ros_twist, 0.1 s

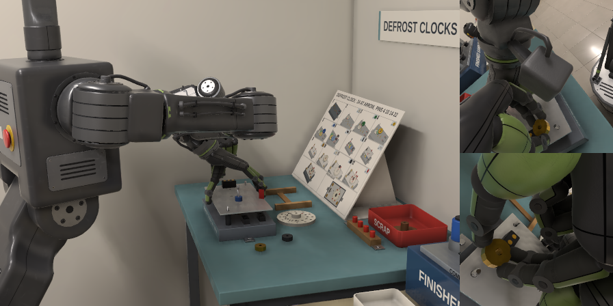R 475 44 57, 0 -14 -99, 95 -31 4, 96, tips 16 -21 118, 22 115 118, 5 112 122, -12 112 120, -30 113 96. L 474 126 106, 1 0 -100, 38 93 0, 16, tips 15 -30 124, 24 -62 126, 5 -60 125, -10 -42 56, -22 -42 51. Base. Camera -305 -1091 514, 54 80 -24, 82 -57 -3

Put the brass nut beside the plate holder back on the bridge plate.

right_twist: {linear: {x: 0.000, y: 0.000, z: 0.000}, angular: {x: 0.00, y: 0.00, z: 0.00}}
right_gripper: {position: 0.096}
right_thumb: {thumb_x: 0.000, thumb_y: 0.000, thumb_z: 0.000}
right_index: {index_x: 0.000, index_y: 0.000, index_z: 0.000}
right_middle: {middle_x: 0.000, middle_y: 0.000, middle_z: 0.000}
right_ring: {ring_x: -0.006, ring_y: 0.001, ring_z: -0.010}
right_little: {little_x: 0.009, little_y: 0.042, little_z: -0.022}
left_twist: {linear: {x: 0.000, y: 0.000, z: 0.000}, angular: {x: 0.00, y: 0.00, z: 0.00}}
left_gripper: {position: 0.002}
left_thumb: {thumb_x: 0.000, thumb_y: 0.000, thumb_z: 0.000}
left_index: {index_x: 0.000, index_y: 0.000, index_z: 0.000}
left_middle: {middle_x: 0.000, middle_y: 0.000, middle_z: 0.000}
left_ring: {ring_x: 0.000, ring_y: 0.000, ring_z: 0.000}
left_little: {little_x: 0.000, little_y: 0.000, little_z: 0.000}
cmd_vel: {linear: {x: 0.000, y: 0.000}, angular: {z: 0.00}}
